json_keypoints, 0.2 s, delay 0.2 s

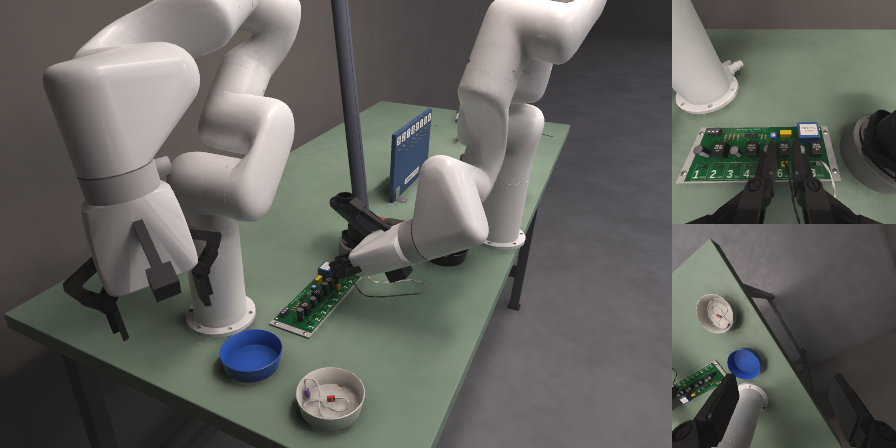R 313 -445 227, 8 10 -99, 8 -99 -9, 89. L 106 -96 73, -69 -47 -54, -57 82 1, 16. Camera 838 -482 594, -79 40 -47, 45 89 0
{"right": {"points": [303.2, -456.8, 345.8, 308.7, -391.0, 231.8, 318.0, -499.1, 221.9]}, "left": {"points": [189.5, -39.2, 138.1, 95.8, -81.2, 73.4, 116.5, -111.2, 73.1]}}

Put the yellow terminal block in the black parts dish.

{"right": {"points": [303.1, -456.9, 345.8, 308.7, -391.1, 231.8, 318.0, -499.2, 221.9]}, "left": {"points": [187.9, -38.0, 106.0, 95.2, -81.0, 40.7, 116.1, -110.8, 40.8]}}
